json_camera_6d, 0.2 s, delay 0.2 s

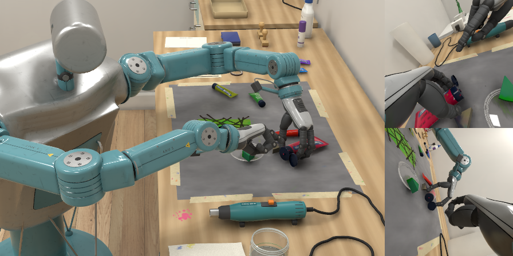R 189 76 1520, 63 69 37, 55 -72 42, 0, tips 33 78 95, 29 110 121, 6 40 64. L 259 57 1663, -16 91 39, -60 -40 69, 47, tips 15 -15 125, 24 -77 125, 7 -78 125. Camera 904, 0 -87 -50
{"right": {"position": [0.189, 0.076, 1.520], "rotation": [-0.551, 0.060, 0.833, 0.550, -0.724, 0.416], "gripper": 0.000, "thumb": [0.033, 0.078, 0.095], "index": [0.029, 0.110, 0.121], "middle": [0.006, 0.040, 0.064]}, "left": {"position": [0.259, 0.057, 1.663], "rotation": [-0.781, 0.128, -0.611, -0.604, -0.403, 0.688], "gripper": 0.047, "thumb": [0.015, -0.015, 0.125], "index": [0.024, -0.077, 0.125], "middle": [0.007, -0.078, 0.125]}}

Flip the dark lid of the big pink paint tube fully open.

{"right": {"position": [0.189, 0.076, 1.520], "rotation": [-0.551, 0.060, 0.833, 0.550, -0.724, 0.416], "gripper": 0.000, "thumb": [0.033, 0.078, 0.095], "index": [0.028, 0.110, 0.121], "middle": [0.006, 0.040, 0.064]}, "left": {"position": [0.263, 0.029, 1.650], "rotation": [-0.781, 0.128, -0.611, -0.604, -0.403, 0.688], "gripper": 0.047, "thumb": [0.015, -0.015, 0.125], "index": [0.024, -0.077, 0.125], "middle": [0.007, -0.078, 0.125]}}
